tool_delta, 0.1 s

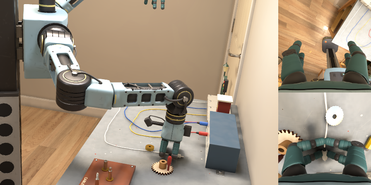R 146 590 986, -3 100 1, 20 0 98, 0, tips 19 -5 108, 19 6 108, -19 11 108, -19 -11 108. L 87 205 1673, 0 100 0, 28 0 -96, 112, tips 19 66 131, 19 -66 131, -19 -66 131, -19 66 131. Base. Camera 582, 3 36 93, 100 -9 0

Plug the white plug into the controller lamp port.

R501500497500501500500t500511490i500482483m500481483r500519483 L500500500500500500500 B500500500
